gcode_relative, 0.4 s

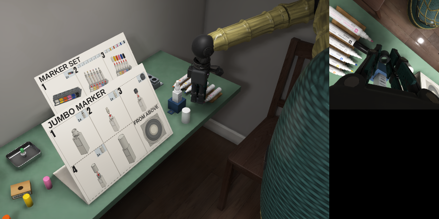R 478 -469 76, 1 1 -100, 1 100 1, 23. Camera 249 576 933, 25 -71 -66, -94 -34 0

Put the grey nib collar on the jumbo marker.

G91 G1 X7.6 Y2.2 Z38.9 A-0.4 B-0.1 C42.0 S0.0
